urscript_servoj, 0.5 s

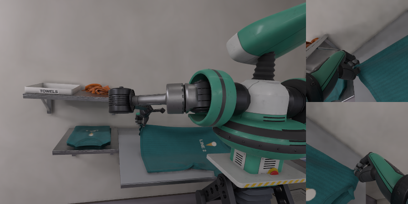R joints 22 44 -19 106 27 -59 29, 569 -282 999, 26 1 -96, 96 0 26, 0, tips 13 45 122, 16 58 126, 4 57 125, -12 51 122, -28 53 109. L joints 69 69 -85 103 34 -39 60, 566 309 982, 25 0 -97, -97 1 -25, 0, tips 17 -47 121, 23 -61 126, 4 -56 124, -13 -53 122, -27 -54 109. Torso joints 354. Base. Camera -484 514 1354, 95 -23 -19, -22 -97 9
servoj([0.3802, 0.7737, -0.3373, 1.8480, 0.4653, -1.0351, 0.5064]) # right
rq_move(255) # right
set_thumb([0.013, 0.045, 0.122]) # right
set_index([0.016, 0.058, 0.126]) # right
set_middle([0.004, 0.057, 0.125]) # right
set_ring([-0.012, 0.051, 0.122]) # right
set_little([-0.028, 0.053, 0.109]) # right
servoj([1.2069, 1.2095, -1.4820, 1.8024, 0.5965, -0.6866, 1.0441]) # left
rq_move(255) # left
set_thumb([0.017, -0.047, 0.121]) # left
set_index([0.023, -0.061, 0.126]) # left
set_middle([0.004, -0.056, 0.124]) # left
set_ring([-0.013, -0.053, 0.122]) # left
set_little([-0.027, -0.054, 0.109]) # left
set_torso([0.354])
set_base([0.000, 0.000, 0.0000])

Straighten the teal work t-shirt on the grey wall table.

servoj([0.4620, 0.6653, -0.4110, 1.6140, 0.4172, -0.9045, 0.4451]) # right
set_thumb([0.019, 0.071, 0.109]) # right
set_index([0.019, 0.038, 0.118]) # right
set_middle([0.004, 0.049, 0.121]) # right
servoj([1.1837, 1.0497, -1.4993, 1.5616, 0.6546, -0.6184, 0.9656]) # left
set_thumb([0.019, -0.068, 0.109]) # left
set_index([0.020, -0.041, 0.118]) # left
set_middle([0.005, -0.049, 0.121]) # left
